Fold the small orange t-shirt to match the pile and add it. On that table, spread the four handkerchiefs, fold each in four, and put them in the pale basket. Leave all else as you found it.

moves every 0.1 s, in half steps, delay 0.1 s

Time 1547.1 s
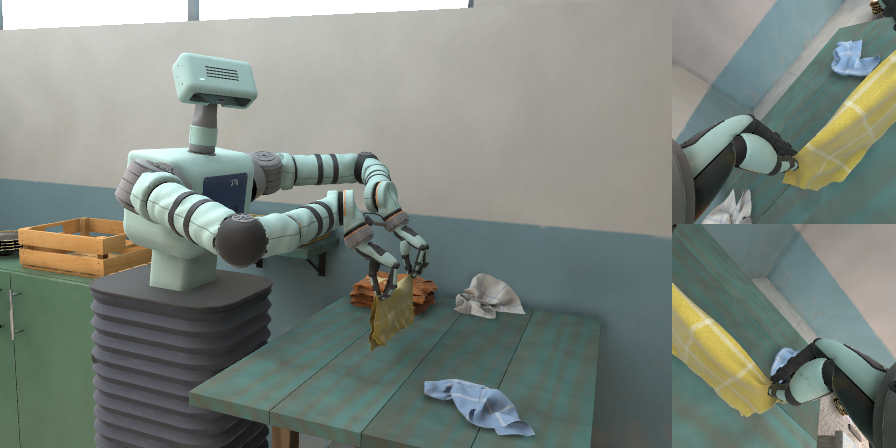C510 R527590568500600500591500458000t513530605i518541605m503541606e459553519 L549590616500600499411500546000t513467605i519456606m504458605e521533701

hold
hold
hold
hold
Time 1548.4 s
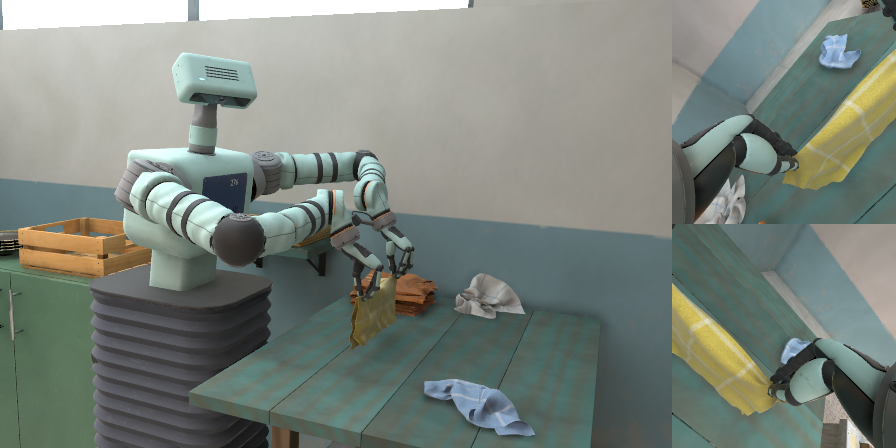C510 R516592573491600504590510459000t513530605i518541605m503541606e458553518 L538592621491600504412490546000t513467605i519456606m504458605e520532704

R484510507506500511500 L483512506506500511500
R492512503505500510500 L491512501505500510500
R498514499503500510500 L498514499503500510500
R506518496503500508500 L508516497503500510500
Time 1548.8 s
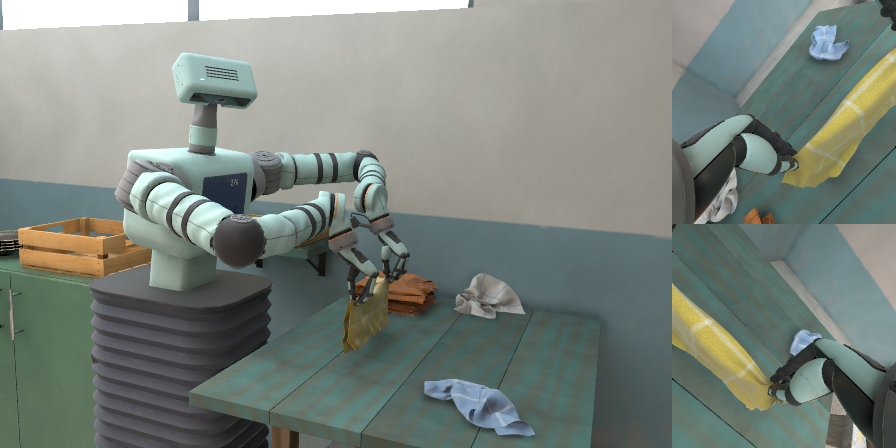C510 R515596574483598507589519459000t513530605i518541605m503541606e458554519 L536596622483598507413482545000t513467605i519456606m504458605e520532703

R511520494505500508500 L513518494505500508500
R514520491503500508500 L514520492503500508500
R516520491504500506500 L516520491503500508500
R516520491504500506500 L519520490504500506500
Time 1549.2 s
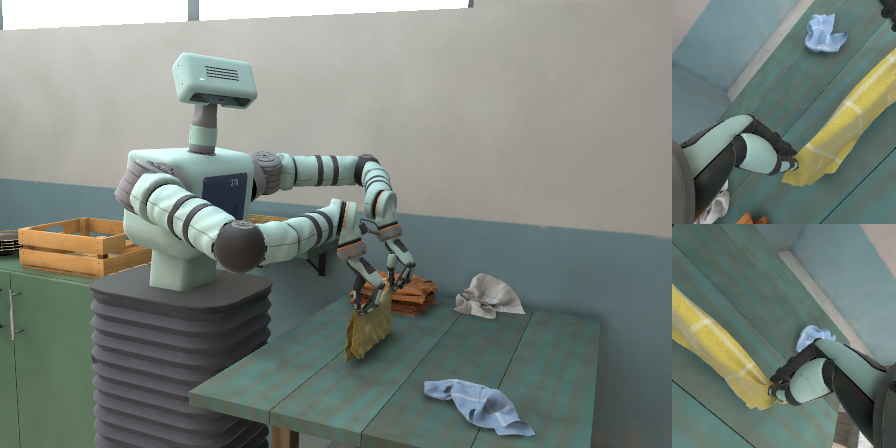C510 R518601572477597511588526460000t513530605i518541605m503541606e458557520 L539600620476597510414474545000t513466605i519456606m504458605e522535699

R519518490503500508500 L519520490502500505500
R521518489503500508500 L521520489502500507500
R524520488504500506500 L524520488503500508500
R525520486502500505500 L524520488504500506500
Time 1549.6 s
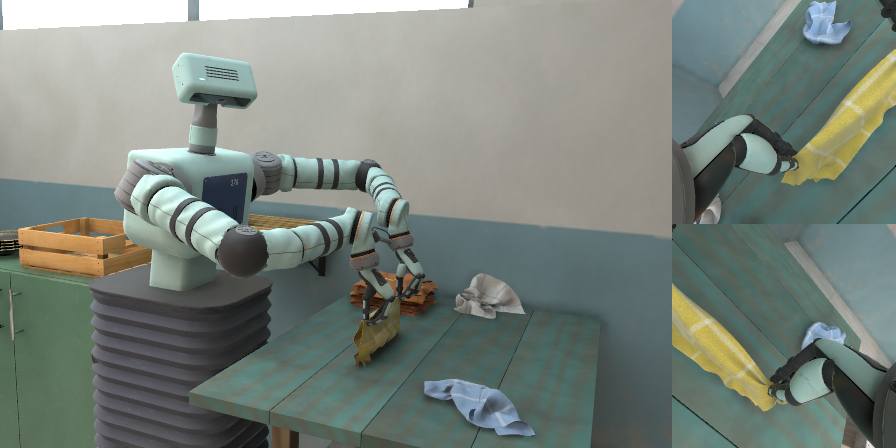C510 R523606570470595513586533461000t513530605i518541605m503541606e460559523 L545606618470595513416468544000t513466605i519456606m504458605e523539694

R524520488502500505500 L524518488502500505500
R522520487502500505500 L524518488502500505500
R521520489504500506500 L521520489502500505500
R521520489502500505500 L521520489502500505500
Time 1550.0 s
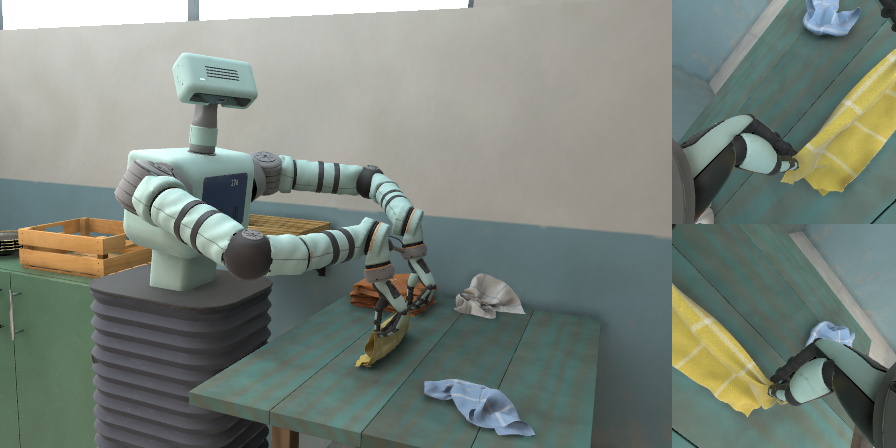C510 R529611567465592516584538462000t513530605i518541605m503541606e462561527 L550611615466593515418462543000t512466605i519456606m504458605e524543688

R521520489503500503500 L521520489502500505500
R520520488503500503500 L521520491502500505500
R519520490500500504500 L521520491503500503500
R519520490500500504500 L519520490503500503500
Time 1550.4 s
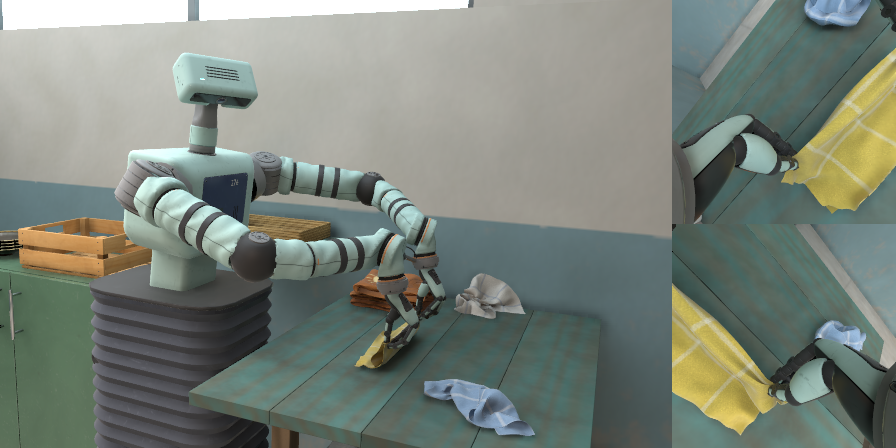C510 R534616565461591517582543462000t513530605i518541605m503541606e464563532 L556616613461591517420458542000t512466605i519456606m504458605e524547682

R519518490503500503500 L519520490503500503500
R519516490503500503500 L519518490503500503500
R517516489502500505500 L517516489500500504500
R516516491 L516514491501500503500
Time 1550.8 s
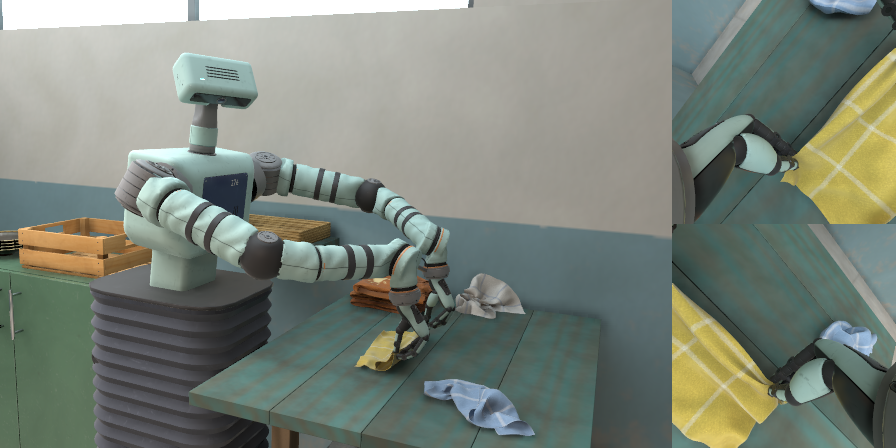C510 R539621563457588520580547464000t513530605i518541605m503541606e468563539 L560621611457588519422453542000t512466605i519456606m504458605e524551675

R516514493501500503500 L516514493501500503500
R513512494501500503500 L513512494501500503500
R511510494501500503500 L511510494501500503500
R506506496 L508506495502500501500
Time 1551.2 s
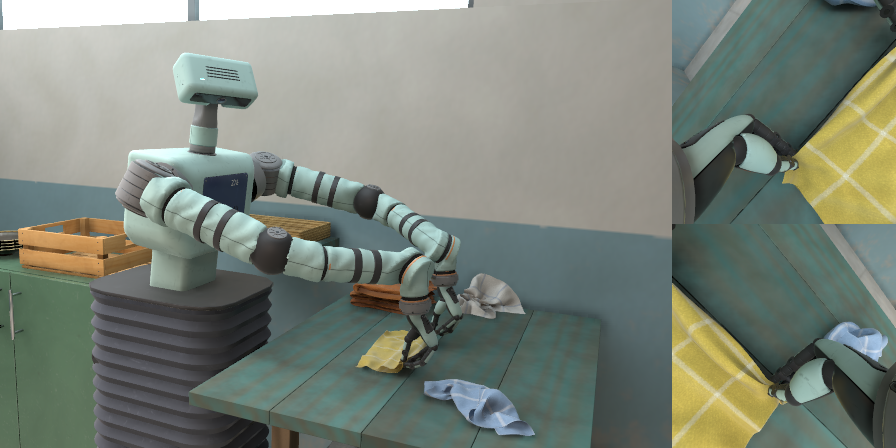C510 R543625561455587521579550464000t513530605i518541605m503541606e471562547 L564624609455587520423451541000t512466605i519456606m504458605e523554668

R501502496 L503504497502500501500
R499498497
hold
hold
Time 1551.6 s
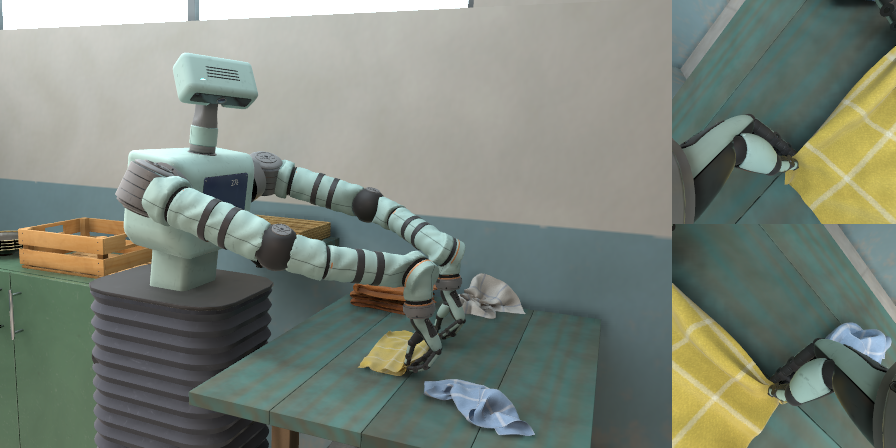C510 R544626561455587521579550464000t513530605i518541605m503541606e472562549 L565625609454586521424450541000t512466605i519456606m504458605e522555666

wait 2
R494496500
L497494501
R494494500
hold
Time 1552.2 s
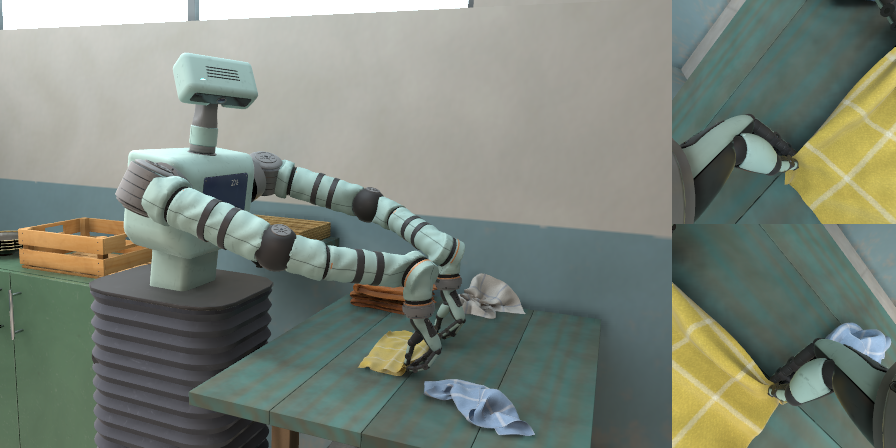C510 R543626561455587521579550464000t513530605i518541605m503541606e472562548 L565625609454587520424450541000t512466605i519456606m504458605e523555666

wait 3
Rm501497498
Rt500507498i499497499m501501499 Lt501493497i499504498m500500499
Rt500499499i500508501m500509500 Lt500503499i499495500m500492500
Rt500493500i500514500m500513500 Lt500511499i499487500m500487500
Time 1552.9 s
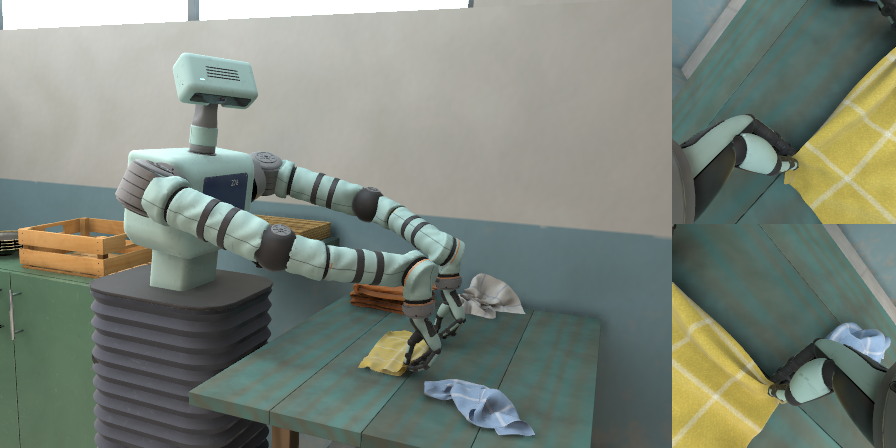C510 R543625561455587521579550464000t513530604i518543606m504544605e472562548 L565625609454587520424450541000t512466605i518455606m503456605e523555666

Rt500491500i500512499m500513500 Lt500512499i499487499m500487500
Rt500493500i500511499 Lt500509500i500492499
Ri500506500
Rt500499500
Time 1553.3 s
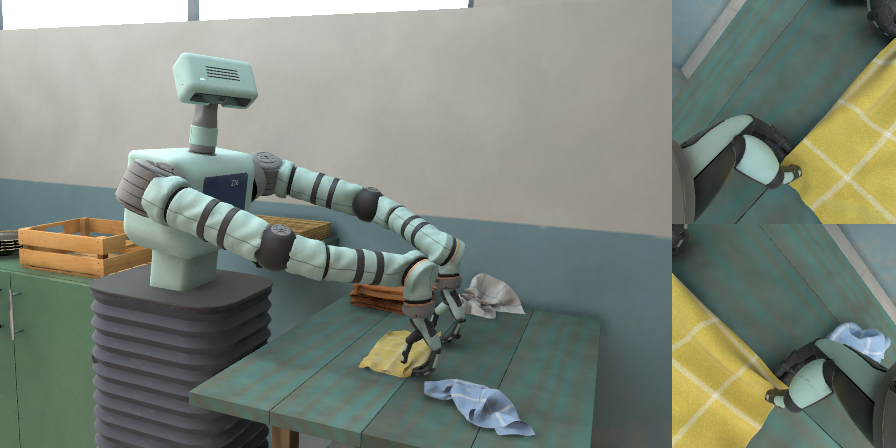C510 R543625561455587521579550464022t513522604i518556606m504556605e472562548 L565625609454587520424450541022t512477604i518444605m503443605e523555666

hold
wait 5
R499496497498500495500 L501496498498500493500
R504494495494500489500 L506494496494500487500
R509490493492500482500 L510490495490500481500
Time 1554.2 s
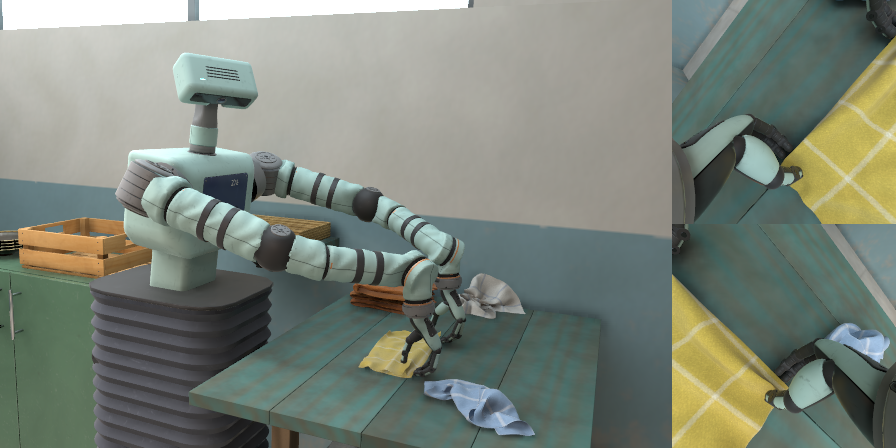C510 R544625560457588519580547463022t513522604i518557606m504557605e471562546 L566625609457588520422453541023t512478604i518444605m503443605e523554668

R511488494490500475500 L513488494488500476500
R507486494489500474500 L510486497489500474500
R501484496489498474500 L504484500489500474500
R499478497490496475500 L500476500488504476500e505486532
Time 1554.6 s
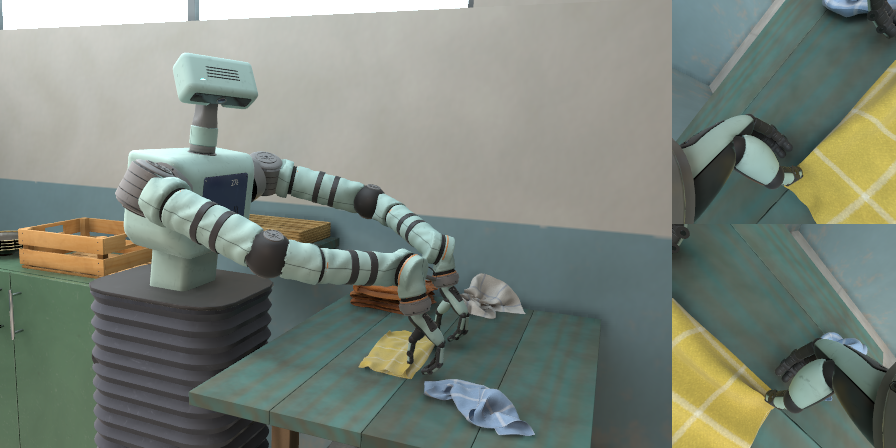C510 R547623559474596511587529460022t513522604i518557606m504557605e467564538 L569623607474596512415472545023t512478604i518444605m503443605e524552675

R496472499492494477500 L497470501489506479500
R494468498495494481500 L496468500489508483500
R493468497494492483500 L495468502491510486500
R487468495496490488500 L494468504494516489500
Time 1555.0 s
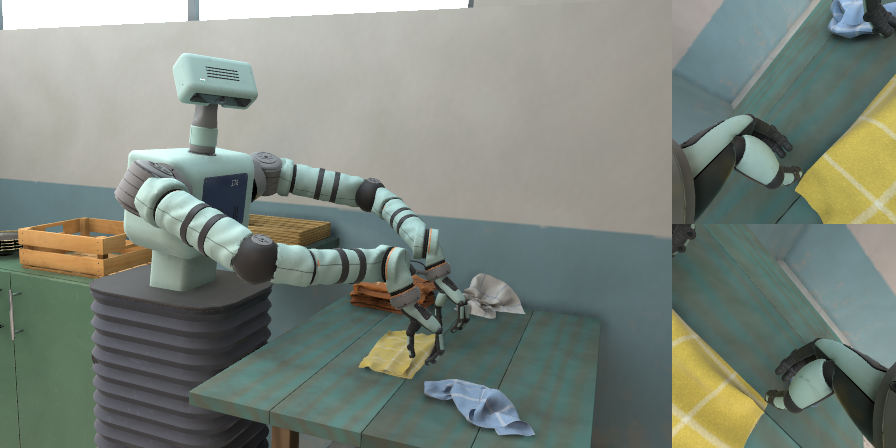C510 R547618558490599505592511463022t513522604i518557606m504557605e463564530 L570618607490599504415489551023t512478604i518444605m503443605e524549683

R480468490498486493500 L493470506497520492500
R471470487498486495500 L491472507496522494500
R462470483498486495500 L486474509495524496500
R453470477500484496500 L482474512497524497500
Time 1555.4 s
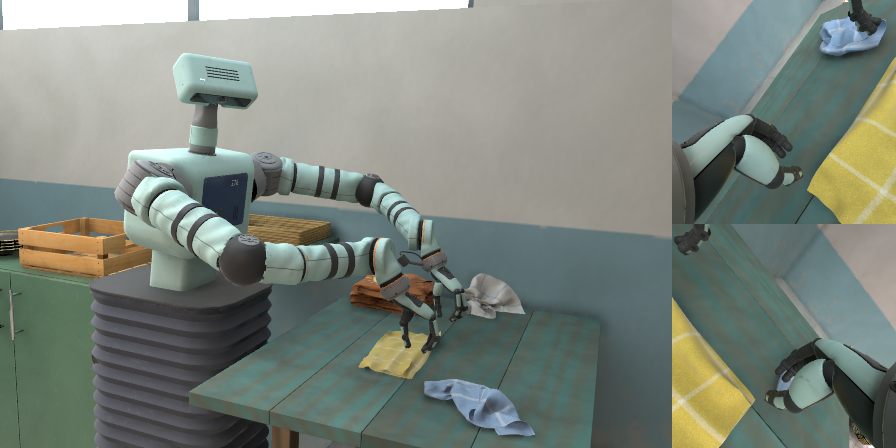C510 R543612556496600501596504473022t513522604i518557606m504557605e456563521 L568612609496600502423496564023t512478604i518444605m503443605e523546690

R449472476500486496500 L482474514498522495500
R454478480499490497500 L484478513498518495500
R465482486499492497500e473486470 L487484510499512497500
R480490492 L492492503498506499500
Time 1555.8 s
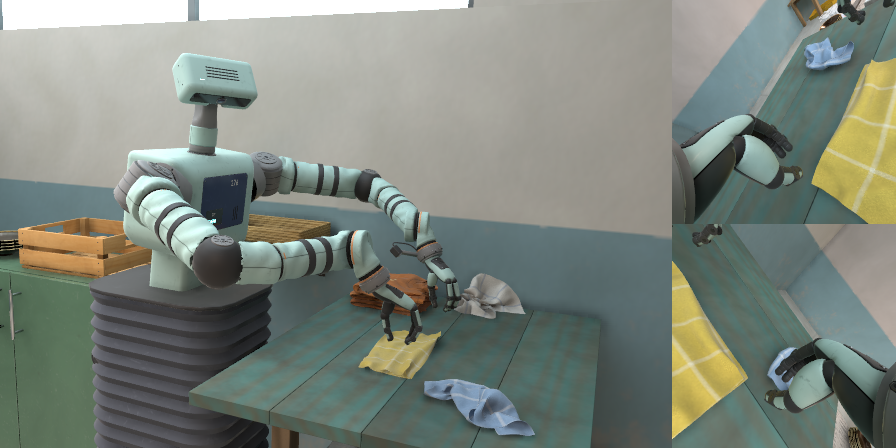C510 R533606551500600500598500482022t513522604i518557606m504557605e448560511 L565607611500600500434500575023t512478604i518444605m503443605e522544696

R493496497 L497496501
hold
hold
hold
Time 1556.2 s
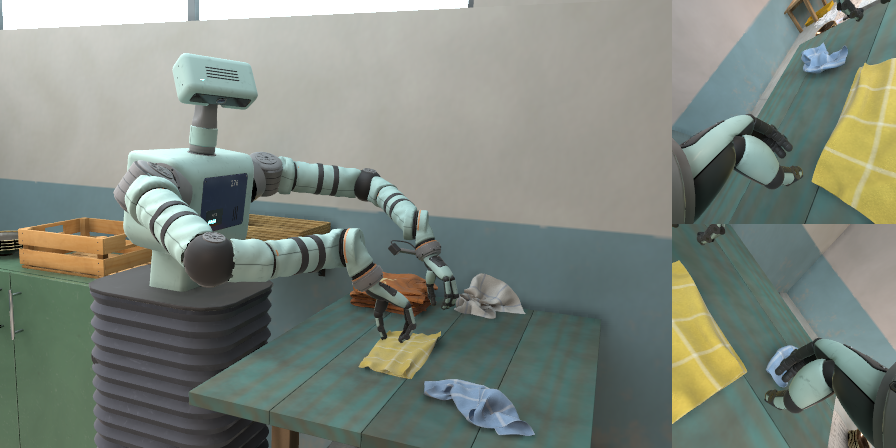C510 R532606550500600500599500483022t513522604i518557606m504557605e447560511 L565607612500600500435501576023t512478604i518444605m503443605e522544696

hold
hold
R500498500
hold
hold
